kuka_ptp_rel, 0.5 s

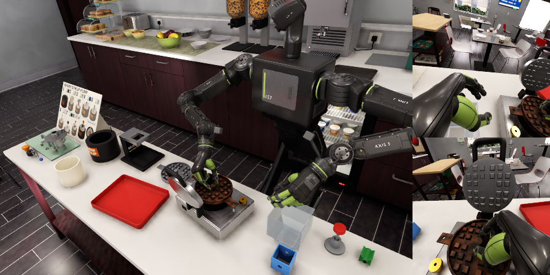R joints 55 38 -74 111 30 -49 98, 499 -1 922, 4 66 -75, 100 -7 0, 4, tips 16 32 123, 16 58 124, 7 45 63, -10 42 56, -22 42 51. L joints 82 85 -99 130 37 -29 111, 450 237 1000, 25 -69 -68, -94 -35 1, 35, tips 15 -22 124, 24 -71 126, 6 -72 126, -10 -40 66, -22 -39 60. Torso joints 442. Base. Camera 991 568 1626, -54 -64 -54, -72 69 -8

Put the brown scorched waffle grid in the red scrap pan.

R: PTP_REL {A1 -0.41, A2 7.54, A3 0.42, A4 2.57, A5 2.02, A6 3.25, A7 -0.47}
R: GRIP(0.0)
L: PTP_REL {A1 0.00, A2 0.00, A3 0.02, A4 0.10, A5 -0.09, A6 -0.10, A7 0.10}
